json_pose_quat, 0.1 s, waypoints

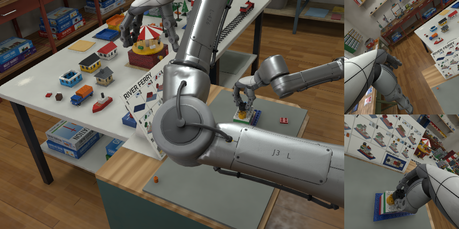R 554 -442 150, 1 0 -100, 88 -48 1, 23, tips 16 32 133, 27 71 135, 7 71 135, -11 47 60. L 675 -4 599, 0 0 -100, -100 0 0, 104, tips 9 10 133, 25 -112 135, 6 -113 135, -11 -113 131. Base. Camera 293 661 957, 37 -71 -60, -90 -42 -6
{"right": {"position": [0.554, -0.442, 0.150], "rotation": [0.005, 0.861, 0.509, 0.004], "gripper": 0.023, "thumb": [0.016, 0.032, 0.133], "index": [0.027, 0.071, 0.135], "middle": [0.007, 0.071, 0.135], "ring": [-0.011, 0.047, 0.060]}, "left": {"position": [0.675, -0.004, 0.599], "rotation": [0.000, 0.707, -0.707, -0.002], "gripper": 0.104, "thumb": [0.009, 0.010, 0.133], "index": [0.025, -0.112, 0.135], "middle": [0.006, -0.113, 0.135], "ring": [-0.011, -0.113, 0.131]}, "base": [0.000, 0.000, 0.000]}

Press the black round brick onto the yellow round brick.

{"right": {"position": [0.553, -0.441, 0.145], "rotation": [0.003, 0.860, 0.510, 0.001], "gripper": 0.008, "thumb": [0.017, 0.058, 0.124], "index": [0.024, 0.056, 0.130], "middle": [0.006, 0.058, 0.130], "ring": [-0.011, 0.046, 0.060]}, "left": {"position": [0.674, -0.005, 0.599], "rotation": [0.000, 0.707, -0.707, -0.001]}, "base": [0.000, 0.000, 0.001]}
